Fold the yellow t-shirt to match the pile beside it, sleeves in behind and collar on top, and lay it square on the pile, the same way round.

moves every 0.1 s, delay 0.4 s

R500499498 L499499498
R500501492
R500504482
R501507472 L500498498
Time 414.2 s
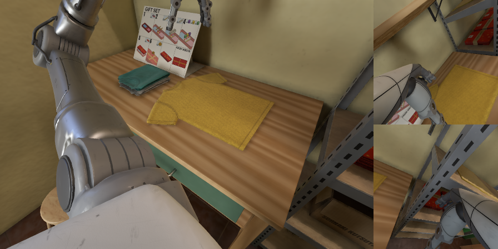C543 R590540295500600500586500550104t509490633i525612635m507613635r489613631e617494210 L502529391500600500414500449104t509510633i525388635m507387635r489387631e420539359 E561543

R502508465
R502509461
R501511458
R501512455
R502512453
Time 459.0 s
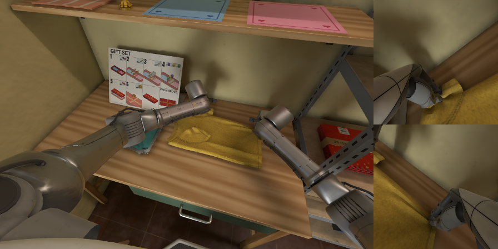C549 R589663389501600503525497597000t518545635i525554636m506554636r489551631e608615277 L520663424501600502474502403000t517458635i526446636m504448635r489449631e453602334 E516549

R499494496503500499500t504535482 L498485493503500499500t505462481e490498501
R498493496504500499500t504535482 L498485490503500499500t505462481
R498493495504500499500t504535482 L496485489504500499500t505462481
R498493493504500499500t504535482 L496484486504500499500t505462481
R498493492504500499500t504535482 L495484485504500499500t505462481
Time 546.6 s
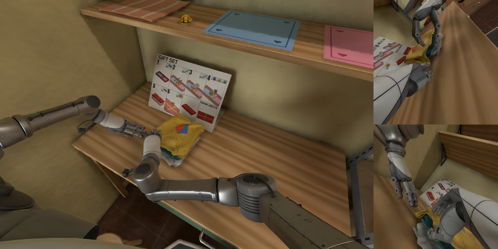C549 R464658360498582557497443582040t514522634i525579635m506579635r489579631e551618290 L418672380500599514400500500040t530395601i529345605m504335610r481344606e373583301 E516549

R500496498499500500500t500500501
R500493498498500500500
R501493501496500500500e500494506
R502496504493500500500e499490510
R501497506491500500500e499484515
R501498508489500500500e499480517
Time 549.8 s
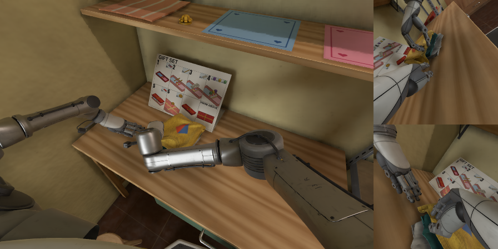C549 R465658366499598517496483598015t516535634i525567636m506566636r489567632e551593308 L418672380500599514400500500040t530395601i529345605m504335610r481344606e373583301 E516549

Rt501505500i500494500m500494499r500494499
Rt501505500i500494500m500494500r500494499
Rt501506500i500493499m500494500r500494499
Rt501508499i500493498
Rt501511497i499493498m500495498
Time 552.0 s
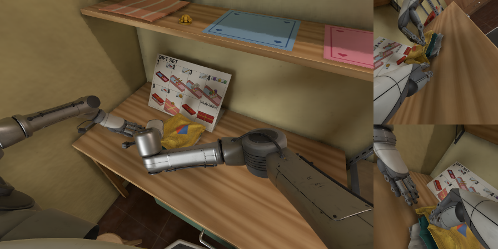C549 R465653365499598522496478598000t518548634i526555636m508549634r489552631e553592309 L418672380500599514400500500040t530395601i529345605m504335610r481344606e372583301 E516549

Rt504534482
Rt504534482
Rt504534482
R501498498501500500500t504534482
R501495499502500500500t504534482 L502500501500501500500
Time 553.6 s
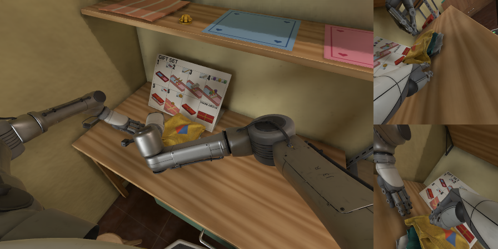C549 R468641367499594534497466594000t518548634i526555636m508549634r489552631e556584313 L421674385501599511400501507040t530395601i529345605m504335610r481344606e379587307 E516549

R502496500 L502499501500501500500
hold
Rt502509496i498493497m499502500
Rt503513495i498490497m499500500
Rt501507497i499493498m500502501 L501499499
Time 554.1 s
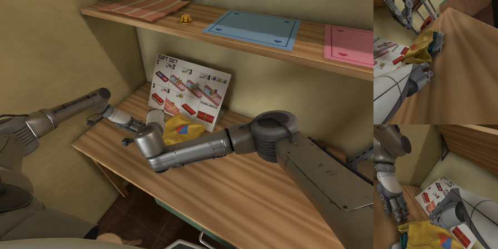C549 R468637368499591540497460591000t518548634i526556636m507550634r489553631e557582314 L423676389501600509401500511040t530395601i529345605m504335610r481344606e384589312 E516549

R500500499500499500500t500502499i499496499m500504502r500502500
R500502501498495499500t499492501i501506501m500511503r500509501
R500504503495492498500t496478501i502518501m500519503r500515501
R499506505493488498500t496475501i500524500m500531504r500525501
R498508505493486498500t496477500i500519500m500520500r500519500e508489504
R498510506492485497500i498511499m500512499r500512499e505485505
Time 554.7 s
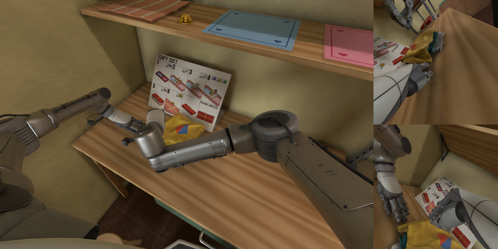C549 R468637368498591540496460591000t518548633i526557636m506552633r489555631e557582314 L423676389501600508401500511040t530395601i529345605m504335610r481344606e385590312 E516549

R498510507491484497500t499495499i499504499r500504499e505487504
R497510508490482497500m501501499e502487504
R497511508490482497500
R497510508490482497500i499499499
R497510506491483497500
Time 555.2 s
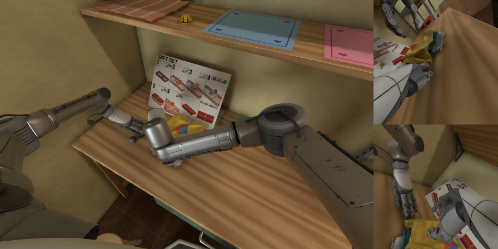C549 R467642371496596529475471592044t514520634i526581637m506581636r489581632e560577316 L423676389501600509401500511040t530395601i529345605m504335610r481344606e385590312 E516549

R496509506492484497500
R497508506492486497500
R498506505493488498500
R498505503495491499500
R499507501e489505498
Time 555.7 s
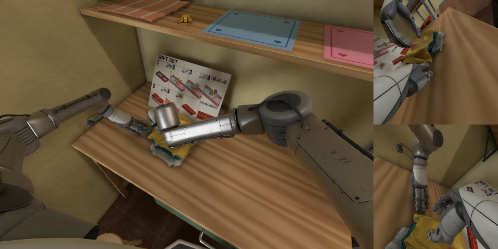C549 R465648375497599511446489583046t514519634i525581635m507582635r489582631e559570318 L423676389501600509401500511040t530395601i529345605m504335610r481344606e385590312 E516549

R501509499e495515497
R502510498500500500500e497518496
R501508498e497516496
R500506498e497514496
R501504499e497511497
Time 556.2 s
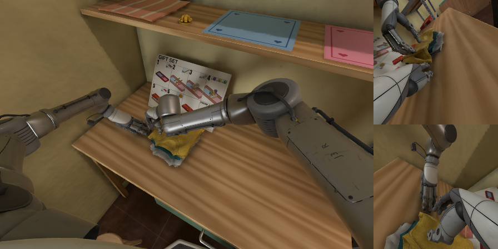C549 R464653377500600500431500572046t514519634i524581635m507582635r489582631e552564318 L423676389501600509401500511040t530395601i529345605m504335610r481344606e385590312 E516549

Re497506498
hold
hold
hold
hold
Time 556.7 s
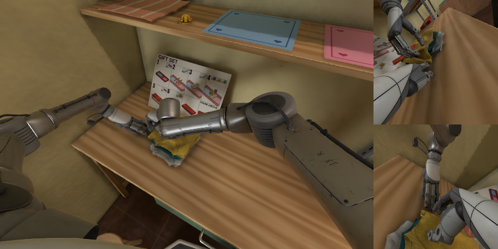C549 R464657377500600500431500572046t514519634i524581635m507582635r489582631e552571317 L423676389501600509401500511040t530395601i529345605m504335610r481344606e385590312 E516549

R501500498502500501500t500502501i500499501m500498500r500498500
R501500497503500502500t501504501i500496501m500495500r500495500
R502500497502500502500
R502500497t501505500i500494500m500495500r500495500
Rt501506500i500493500m500495500r500495500
R501500498i500493500m500495500r500495500
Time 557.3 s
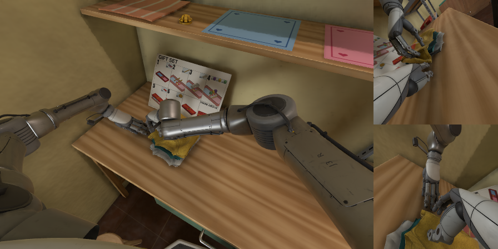C549 R464658377499600501431498572045t514520634i524581635m507581635r489581631e553573316 L423676389501600508401500511040t530395601i529345605m504335610r481344606e385590312 E516549

R502500498t501506500i500493500m500495500r500495500
R502500497t501506500i500493500m500495500r500495500
Rt501507500i500493500m500495500r500495500
R501499497t501507499i500493499m500495500r500495500
R501500497t501508499i500493499m500495500r500495500
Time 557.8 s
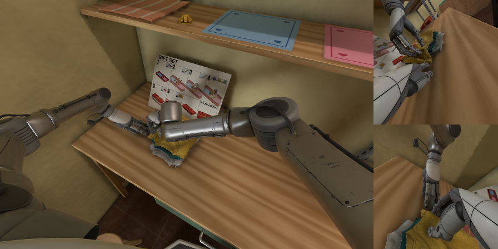C549 R464658377498600502431497572032t514525635i524572636m507574635r489574631e555574316 L423676389501600509401500511040t530395601i529345605m504335610r481344606e385590312 E516549

R502500497t501507500i500493500m500495500r500495500
Rm500495500r500495500
Rt501506500i500495500m500495500r500495500
R502500498t501508499i500493499m500495500r500495500
Rt502509499m500495500r500495500
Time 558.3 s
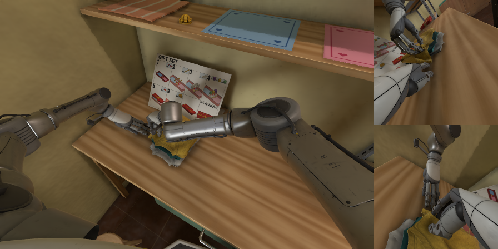C549 R464658376498600502431497572015t516532635i525561635m507565635r489566631e556574316 L423676389501600509401500511040t530395601i529345605m504335610r481344606e385590312 E516549

Rt502509499i500495499m500494500r500495500
R501500498t501503499m500494500r500495500
Rm500493499r500495500
Rt502513497i498494498m500497498r500495500
Rt503527491i496488495m499494496
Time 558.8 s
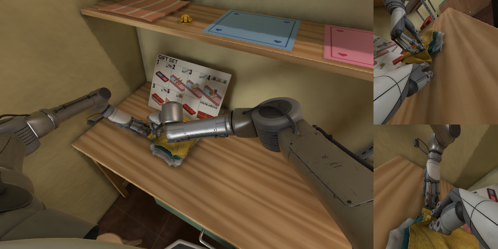C549 R465658376498600502430497572004t516537636i525555636m507558636r489558631e556574316 L423676389501600509401500511040t530395601i529345605m504335610r481344606e385590312 E516549

Rt505539483i495482491m499491494
Rt506541481i494479490m499489494
Rt505541481
Rt505540481
Rt505541481m498488494
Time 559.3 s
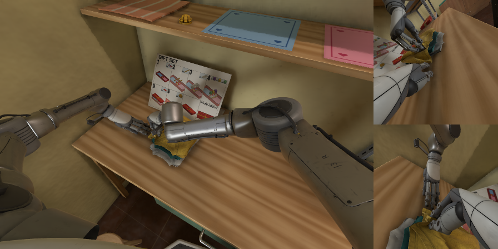C549 R465658376498600502430497572001t516537636i524554636m507556636r489552632e557574316 L423676389501600509401500511040t530395601i529345605m504335610r481344606e385590312 E516549

Rt505541481
R501497498501500501500t505541481
R501494498502500502500t505541481
R502492498502500502500t505541481
R503490498503500502500t505541481m500487493
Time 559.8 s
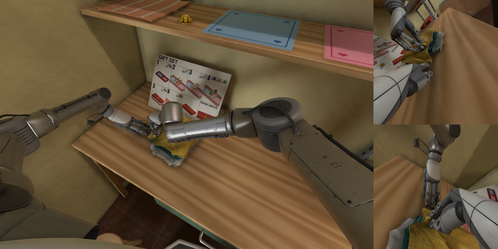C549 R465658376498600502431497572000t516538635i526553635m506556636r489552632e557575316 L423676389501600509401500511040t530395601i529345605m504335610r481344606e385590312 E516549

R503488498503500503500t505541481
R503488498503500503500t505541481
R503488498503500503500t505541481
R504488498503500503500t505541481
R504487497503500503500t505541481
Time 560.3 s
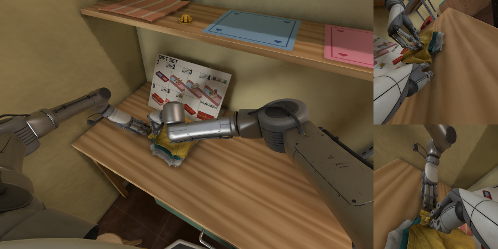C549 R466654375495600506431492572000t516539636i526553635m506557637r489552632e560575316 L423676389501600508401500511040t530395601i529345605m504335610r481344606e385590312 E516549

R505487498503500503500t505541481
R506488497503500503500t505541481
R506488497503500503500t505541480
R506489498503500503500t505541480
R505491498503500503500t505541480e508501499
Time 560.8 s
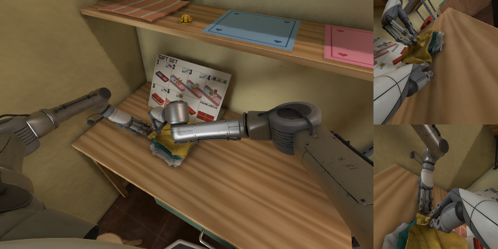C549 R467648375490599511431485571000t517539636i526554636m507557637r489551632e567577316 L423676389501600508401500511040t530395601i529345605m504335610r481344606e385590312 E516549

R505492498502500502500t505541480e507500499
R504493498502500502500t505541480e505501499
R502495498t505541480e502501499
Rt505541480e499501500
Rt505541480
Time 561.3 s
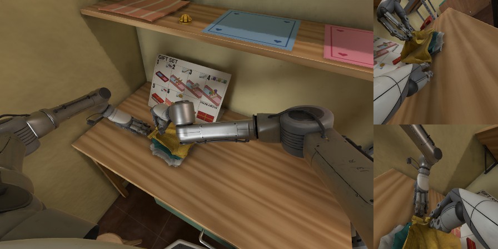C549 R469643375485597517433478570000t517539636i527554636m507557637r489551632e573578315 L423676389501600508401500511040t530395601i529345605m504335610r481344606e385589312 E516549

Rt505541480
Rt505541480
Rt505541480 L503499497
Rt505541480 L507499495
Rt505541480 L510499494
Rt505540480 L510499494500501500500
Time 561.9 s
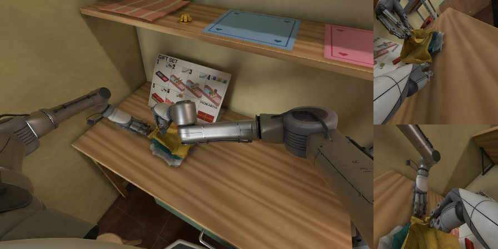C549 R470641375483597518433476570000t517539636i527554636m507557637r489551632e575578315 L423676389501600508401500511040t530395601i529345605m504335610r481344606e385589312 E516549

Rt505540480 L510499495500502500500
Rt505540480 L510499495500502500500
Rt505540480 L509497496500502500500
Rt505540480 L507496497500502500500
Rt505540480 L506494498500502500500
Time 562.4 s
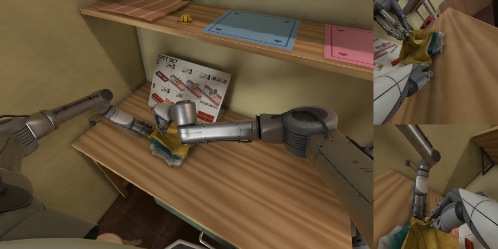C549 R470641375483597518433476570000t517539636i527554636m507557637r489551632e575578315 L426676387501600509401500511040t530395601i529345605m504335610r481344606e384590311 E516549

Rt505540480 L505491498500502500500e503495505
Rt505540480 L503488499500502500500
Rt505540480 L502487500501502500500
Rt505540480 L503488500500502500500
Rt505540480 L502487500500502500500
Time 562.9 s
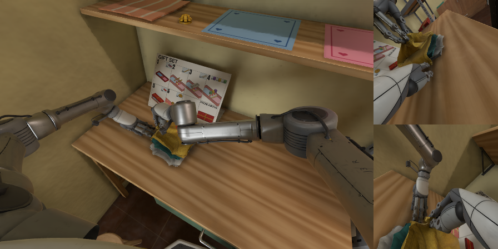C549 R470641375483597518433476570000t517540636i527554636m507557637r489551632e575578315 L430675386501600508401500515040t530395601i529345605m504335610r481344606e384590312 E516549

Rt505540480 L502487500500502500500
Rt505540480 L503487500500502500500
Rt505540480 L503490499500502500500
Rt505540480
Rt505540480
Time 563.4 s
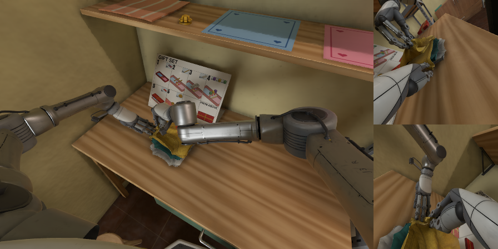C549 R470642375483597518433476570000t517540636i527554636m507557637r489551632e575579314 L431670387502600509402500519040t530395601i529345605m504335610r481344606e383587313 E516549

Rt505540480 L501499499
Rt505540480
Rt505540480
Rt505540480
Rt505540480
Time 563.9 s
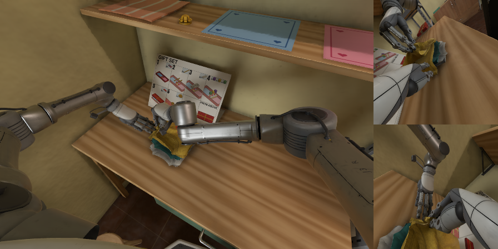C549 R470642375483597518433476570000t517539636i527554636m507557637r489551632e575579314 L432666387502600509402500521040t530395601i529345605m504335610r481344606e383585313 E516549

Rt505540480
Rt505540480 Li500501500
Rt505540480 Lt497512511i498506507m500510510r500502502
Rt505540480 Lt490543530i493519518m499555526r501526518
Rt505540480 Lt484581535i490532524m500602506r504582519
Rt505540480 Lt482594523i490532521m502603463r507607480
Rt505540480 Lt487577505i494526513m503563449r507583450
Rt505540480 Lm502519465
Rt505540480 Lt497519496
Rt505540480 Lm501501494r500501493
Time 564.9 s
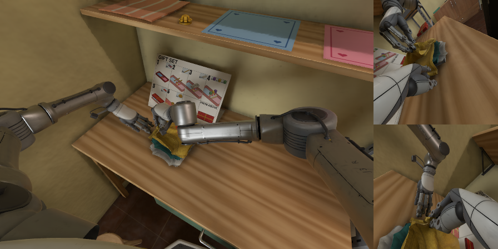C549 R470642375483597518433476570000t517539636i527554636m507557637r489551632e575579314 L432667387502600508402500521040t522432629i522362621m503390635r482375625e383585313 E516549

Rt505540480 Lt500498500i500502501r500499495
Rt505540480 L502497498500500499500t501493501i500505501
Rt505540480 L503495498499501498500t502490501i500508501m500500499
Rt505540480 L504494498499501497500t502490500i500509500
Rt505540480 L504494498499502497500t502491500i500510500
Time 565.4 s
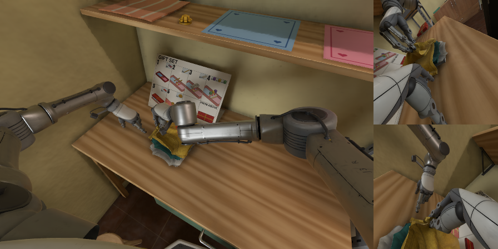C549 R470642375483597518433476570000t517539636i527554636m507557637r489551632e575579314 L432666387502600508402500521072t509509633i516389635m506453584r489458575e383585313 E516549

Rt505540480 L505495498499502497500t502491500i500510500
Rt505540480 L506494498499501497500t502491500i500511500
Rt505540480 L506493497499501496500t502490500i500511500
Rt505540480 L506493497498502496500t502491500i500510500
Rt505540480 L506494497498502496500t502491500i500510500
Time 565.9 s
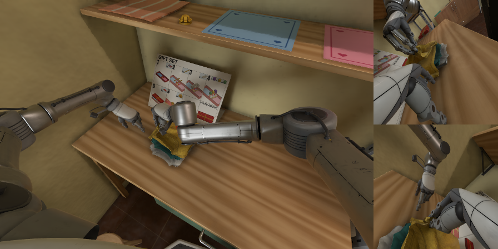C549 R470642375483597518433476570000t517539636i527554636m507557637r489551632e575579314 L433665386506600507403504523053t511496634i516401636m507453580r489456571e383585314 E516549

Rt505540480 L507494497498502496500t501492500i500510500
Rt505540480 L508494497498502495500t501493500i500511500
Rt505540480 L509494497498502495500t501493500i500506500
Rt505540480 L509495496498502495500t502491500i500506500
Rt505540480 L509496496499502496500t500496499i500507498r500500499
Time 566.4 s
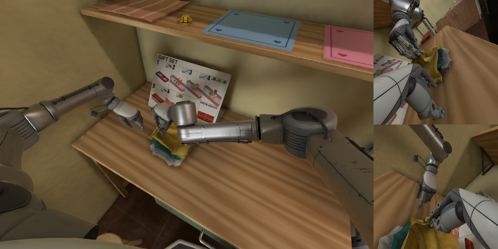C549 R470642375483597518433476570000t517539636i527554636m507557637r489551632e575579314 L436662386513599504404511525032t513483634i516417636m507453580r489456571e385586314 E516549

Rt505540480 L509497496499502495500t501486496i502519495m500500497r500500497
Rt505540480 L509498497498502495500t500499500i500501500m500499500r500501500
Rt505540480 L509498496498502495500t500499500i500499500r500500501
Rt505540480 L510498496498502496500t500492499i501504499m500500499r500500499
Rt505540480 L509499496498502496500t500502501i499496501m500500501r500499501
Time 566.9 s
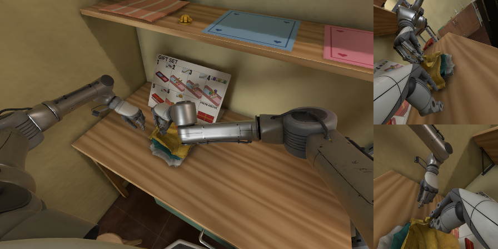C549 R470642375483597518433476570000t517539636i527554636m507557637r489551632e575579314 L441660385521598501406520528014t515471634i517429636m507453580r489456571e387588315 E516549

Rt505540480 L509500496498502496500
Rt505540480 L509500496499502496500
Rt505540480 L508500497499502496500
Rt505540480 L507501497499502496500
Rt505540480 L507501497499502496500i500499500
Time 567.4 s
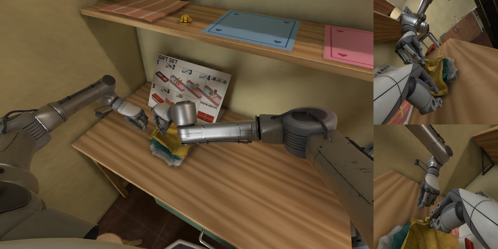C549 R470642375483597518433476570000t517539636i527554636m507557637r489551632e575579314 L446660383529596497409529531002t516463633i518438633m507453579r489457570e390590317 E516549

Rt505540480 L506501496499502497500
Rt505540480 L506501497499501497500e509502507
Rt505540480 L505501497499501497500
Rt505540480 L504501497499501498500
Rt505540480 L503503497
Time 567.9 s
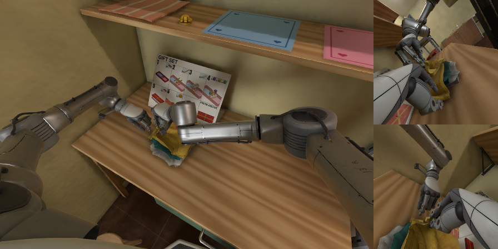C549 R470642375483597518433476570000t517540636i527554636m507557637r489551632e575579314 L450661382536593494413536534012t515470634i516430635m507452581r489456572e393593318 E516549

Rt505540480 L502504498
Rt505540480 L502506498500500500500
Rt505540480 L502506498
Rt505540480 L502507498
Rt505540480 L502507498
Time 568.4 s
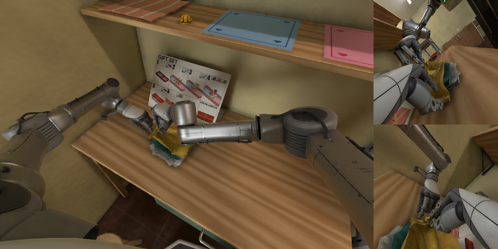C549 R470642375483597518433476570000t517540636i527554636m507557637r489551632e575579314 L452662381540591491415541535012t515470634i516430635m507452581r489456572e395594319 E516549

Rt505540480 L502506498
Rt505540480 L501504498
Rt505540480
Rt505540480
Rt505540480 L501499498
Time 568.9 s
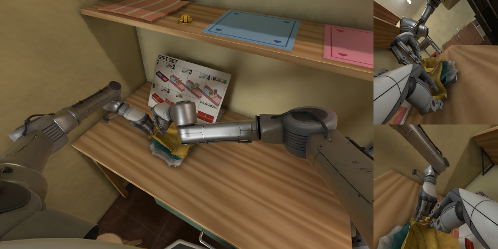C549 R470642375483597518433476570000t517540636i527554636m507557637r489551632e575579314 L453666381540591491416541535012t515470634i516430635m507452581r489456572e398596320 E516549

Rt505540480
Rt505540480 Lt500498500i500502500
Rt505540480 L503500498501500502500t501495500i500505500
Rt505540480 L504500497502500504500
Rt505540480 L504500497502500504500t501496500i501505500
Rt505540480 L503500497502500504500t501496500i501505500
Rt505540480 L503500497502500504500i501505500
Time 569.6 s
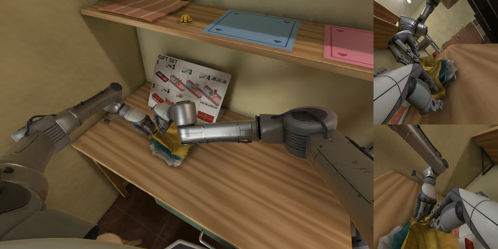C549 R470642375483597518433476570000t517540636i527554636m507557637r489551632e575579314 L453667381540591491415541535012t515469634i516430635m507452581r489456572e398597320 E516549

Rt505540480 L503500497502500505500t500497500i500505500
Rt505540480 L504500497502500505500t500497500i500505500
Rt505540480 L504500497502500504500t500497500i500505500
Rt505540480 Lt501497500i501505499
Rt505540480 Lt501497501i501506499
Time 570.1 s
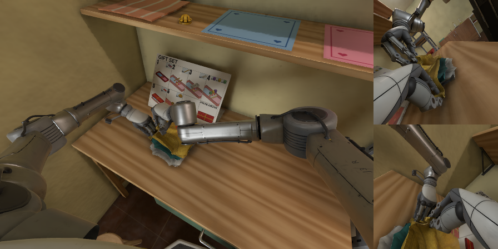C549 R470642375483597518433476570000t517540636i527554636m507557637r489551632e575579314 L454668380533594494413533536001t516462634i518438636m507452580r489456572e396596319 E516549

Rt505540480 L501499499t501497501i501505499
Rt505540480 Lt501496500
Rt505540480 Lt501494500
Rt505540480 Lt501493499i500503499
Rt505540480 Lt502484494i502515494m500501498r500500498
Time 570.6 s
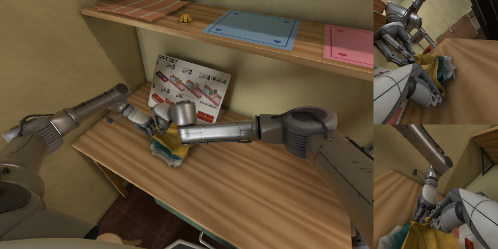C549 R470642375483597518433476570000t517540636i527554636m507557637r489551632e575579315 L455669380528596496411528536000t517458634i518444636m507452580r489456572e395595318 E516549

Rt505540480 Lt503471486i505528486m500500496r500500497
Rt505540480 Lt505461480i508537479r500500497
Rt505540480 Lt505461481m500500496r500500497
Rt505540480 Lt505461481m500500497r500500497
R503499498t505540480 L499498499t505461481m500500497r500500497
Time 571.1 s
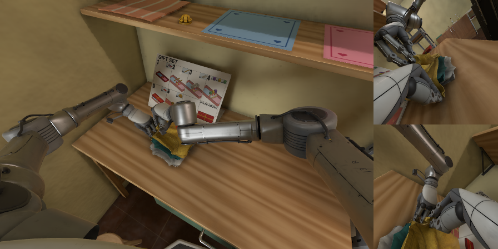C549 R470642375483597518433476570000t517540636i527554636m507557637r489551632e575579315 L455669380528596496411528536000t517456636i518445635m507453580r489456571e395595318 E516549

R505498498501500501500t505540480 L498496500500500499500t505461480m500500497r500500497
R506498498502500502500t505540480 L497493501500500498500t505461480m500500497r500499497
R506497498502499502500t505540480 L497491501500499497500t505461480m500500497r500499497
R507497498502499502500t505540480 L497491501499499497500t505461480m500500497r500499497
R508497498502500502500t505540480 L497491500499500497500t505461480m500500497r500499497
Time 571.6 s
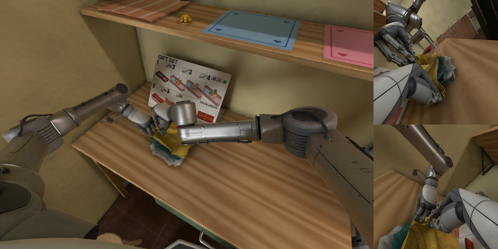C549 R470642375483597518433476570000t517540636i527554636m507557637r489551632e575579315 L455669380528596496411528537000t517456635i518447635m507453574r489456566e395595318 E516549

R508498498503500502500t505540480 L499489500499500497500t505461480m500499497
R508498498503500502500t505540480 L499488499499500497500t501497499i500498501m500499500r500499500
R508498497502500503500t505540480 L500488498500500497500m500500505r500501504
R509497497502500503500t505540480 L501489498500500497500m500501508r500502507e500496503
R509497498503500502500t505540480 L502489498499500497500t501492498i500505499m500501507r500502507
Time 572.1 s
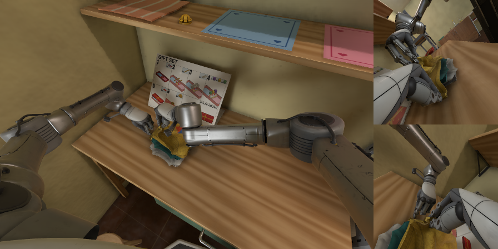C549 R473641375480596521433471569000t517540636i527554636m507557637r489551632e580582313 L453665381533594495412532536000t517456635i518447635m507453570r489455562e394595318 E516549

R509498498503500502500t505540480 L502489498499500497500t501489497i501508498m500500499r500499500
R508498498502500502500t505540480 L503490497499499497500t501491497i501506498r500500497
R508497498502500502500t505540480 L503491496499499497500t501496498i501503499m500500497r500499497
R507497498502500502500t505540480 L504491496500500497500t500498499i500501500m500500502r500501502
R506498498502500502500t505540480 L505492496500500497500t501498499i500499500m500500505r500501504
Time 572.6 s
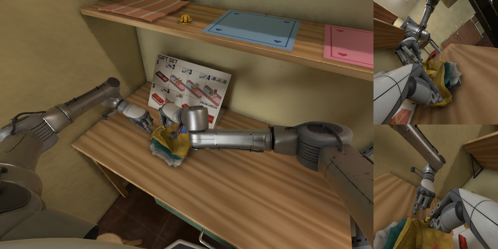C549 R476640375476594524435466568000t517540635i527554636m507557637r489551632e585586310 L453660381537593495414537535000t517457635i518444636m507453574r489456566e392593318 E516549

R506498498502500502500t505540480 L505494496m500500506r500501505
R505498498t505540480 L504496496499500498500t501496499i500500499
R503498498501500501500t505540480 Lt501497499i500498500r500500502
Rt505540480 Lm500500501
Rt505540480 Lr500500501
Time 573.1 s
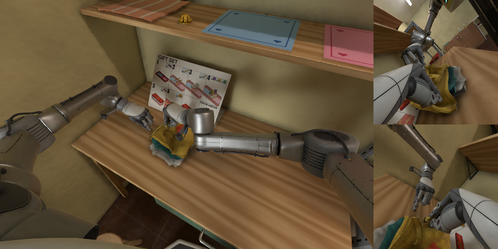C549 R480639374473592528436461566000t517540635i527554636m507557637r489551632e590590307 L455655380543590494416542534000t517458635i518445636m507453575r489456567e391592316 E516549

Rt505540480 Lm500500501r500500501
Rt505540480 Lt501496499i500498500
Rt505540480
Rt505540480
Rt505540480
Rt505540480
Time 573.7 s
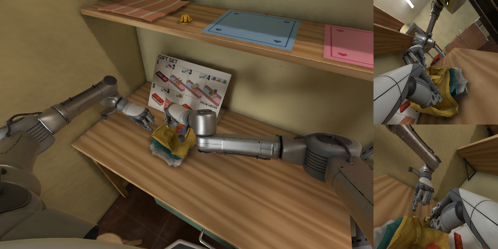C549 R481639374472591529436459566000t517540635i527554636m507557637r489551632e591592305 L456655379544589493417544534000t517459635i519446635m507453580r489456571e391593316 E516549

Rt505540480
R501499499t505540480
Rt505540480
Rt505540480
Rt505540480
Rt505540480
Rt505540480
Rt505540480
Rt505540480
Rt505540480
Rt505540480 Lt501497499
Rt505540480
Rt505540480
Rt505540480 Lt501496499
Rt505540480
Rt505540480
Rt505540480
Rt505540480
Rt505540480
Rt505540480
Rt505540480
Rt505540480
Rt505540480
Rt505540480
Rt505540480
Rt505540480
Rt505540480 Lt501497499
Rt505540480
Rt505540480
Rt505540480
Rt505540480 Lt501496498m500500499
Rt505540480 Lr500500499
Rt505540480
Rt505540480 Lt501494499i500500499m500500499r500500498
Rt505540480 Lm500500498r500500498
Rt505540480 Lm500500497r500499497
Rt505540480 Lt501496498i500498500r500500498
Rt505540480 Lt501497499i500497501m499500500r500500501
Rt505540480 Li500497500m500500502
Rt505540480 Lt501495499i500499500m500500501r500500501
Rt505540480 Lt501494498i500501499m500500499r500500499
